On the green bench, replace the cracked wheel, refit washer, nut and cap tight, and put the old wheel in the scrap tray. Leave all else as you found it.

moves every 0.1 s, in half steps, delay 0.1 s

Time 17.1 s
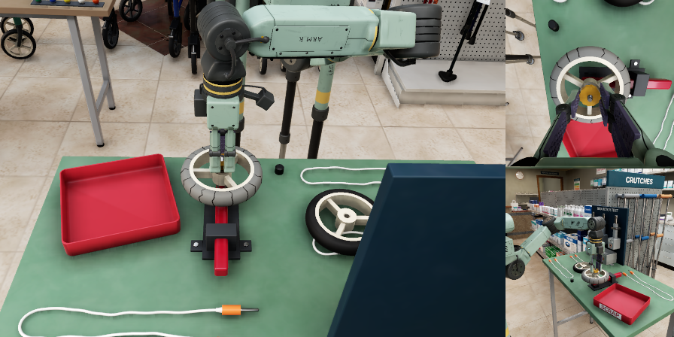C543 R493637404500600500506500400033e577588436

hold
hold
R499500502500504500500
R500500500500526500500
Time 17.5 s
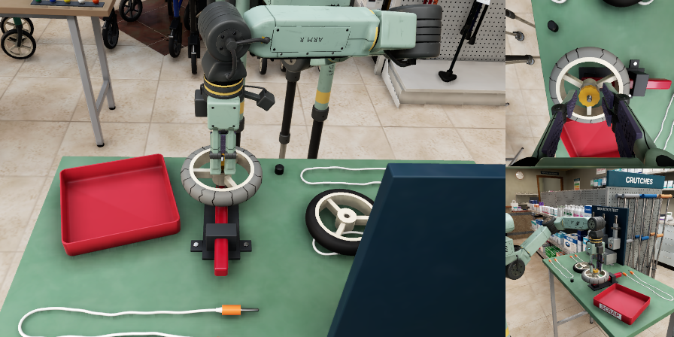C543 R493637404500600500504500400042e577588436

R500500500500552500500
R498500499500580500500
R497500500500600500500e498542476
R500500500500610500500
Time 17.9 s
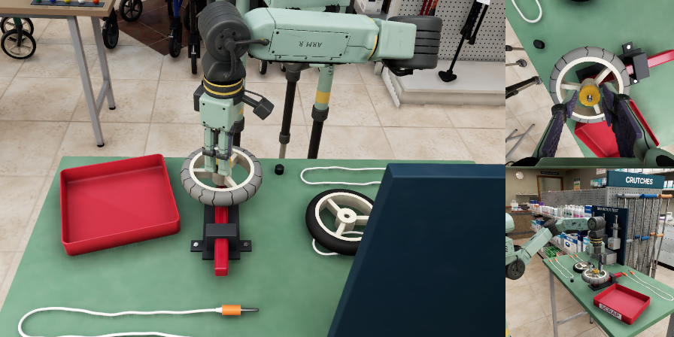C543 R493637404500600500452500412042e577594433

R502502501500614500500
R500500500500612500500
R500500500500614500500e494522488
R500500500500612500500e496508495
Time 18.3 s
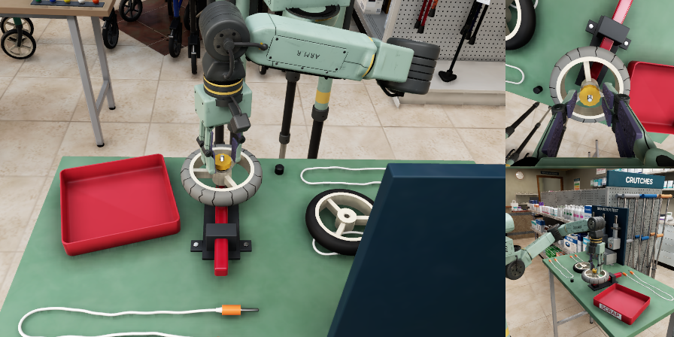C543 R493637404500600500403500478042e576602429

R500500500500612500500e500500500
R500500500500610500500e500500500
R500500500500612500500e498508496
R500500500500614500500e500500500
